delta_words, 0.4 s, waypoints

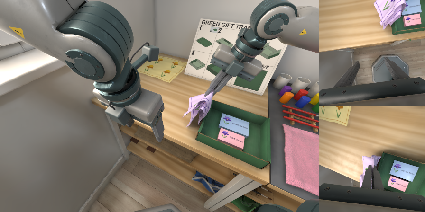R 186 324 385, -25 96 13, 89 28 -37, 3. L -43 314 221, 12 97 21, 88 0 -48, 90. Base. Head -10 45. Camera 446, 0 71 71, 100 0 0

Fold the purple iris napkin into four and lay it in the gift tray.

R right 37 down 16 near 20 tipaway 4 cw 3 tipleft 8 close 3 L right 0 B500500500
